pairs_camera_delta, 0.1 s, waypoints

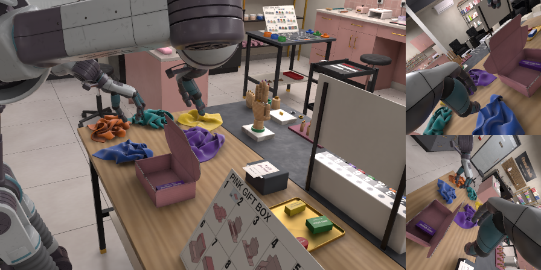R -24 -96 1225, 24 81 53, -41 -41 81, 64, tips 21 16 153, 30 101 155, 5 101 155. L -290 -74 1526, 17 87 47, -97 23 -7, 31, tips 21 -32 153, 30 -83 154, 6 -83 154. Base. Camera 794, 3 -90 -44

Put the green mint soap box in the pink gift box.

R: position x=+52 y=+15 z=-8 rotation rx=-0.7 ry=-2.3 rz=-0.1 grip=+3 thumb thumb_x=+0 thumb_y=-1 thumb_z=+0 index index_x=+0 index_y=+1 index_z=+0 middle middle_x=+0 middle_y=+1 middle_z=+0 | L: position x=+0 y=+0 z=+0 grip=+1 thumb thumb_x=+0 thumb_y=+0 thumb_z=-1 index index_x=+0 index_y=+0 index_z=+0 middle middle_x=+0 middle_y=+1 middle_z=+0 | base forward=+0 left=+0 turn_left=+0.0
